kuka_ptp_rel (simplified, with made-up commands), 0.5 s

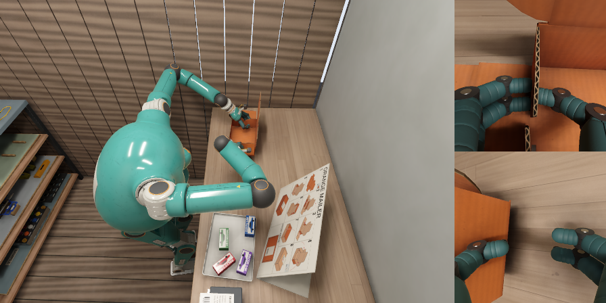R joints 110 38 -83 125 -126 78 41, 429 59 79, 48 26 -84, -16 -91 -37, 45, tips 0 -32 129, 12 31 130, -12 30 130. L joints 42 93 -42 116 -128 29 -49, 541 350 15, 67 -23 -71, -32 -95 0, 0, tips 0 10 129, 12 -4 130, -12 -5 129. Torso joints 421. Base. Camera 203 -694 1030, 12 65 -75, 98 -20 -1

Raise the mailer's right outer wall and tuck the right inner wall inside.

R: PTP_REL {A1 3.34, A2 -11.48, A3 -1.87, A4 -14.16, A5 -2.51, A6 1.31, A7 -2.75}
R: GRIP(45.3)
L: PTP_REL {A1 0.04, A2 0.13, A3 0.03, A4 0.04, A5 0.08, A6 -0.06, A7 0.02}
L: GRIP(0.3)
